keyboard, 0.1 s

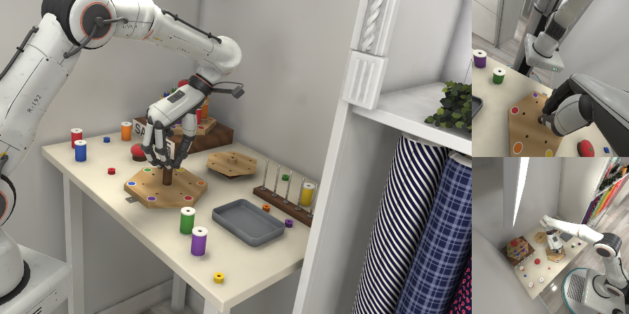R -107 504 1056, 0 100 0, -84 0 -54, 5, tips 27 52 175, 32 72 175, 9 86 178, -15 61 79, -31 59 72. Camera 587, 5 41 91, 99 -12 0

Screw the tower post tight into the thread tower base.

> e4 x5 thumb -2 -1 1 middle 0 -3 -2
